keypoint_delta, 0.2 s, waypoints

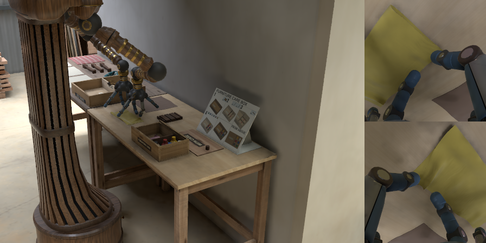R -284 1136 2845, 1 100 1, -54 0 84, 32, tips 0 -25 179, 146 0 157, 0 26 179, -146 0 158. L -397 1136 3015, 0 100 0, -54 0 84, 31, tips 0 26 179, 146 0 157, 0 -25 178, -146 0 157. Base. Camera 2045, 0 39 92, 100 -1 0

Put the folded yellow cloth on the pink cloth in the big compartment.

R489479496499499500499499500t500500501i500500500m500500499r500500500 L490479501497499503502499496t500500499i500500500m500500500r500500500 B500500500
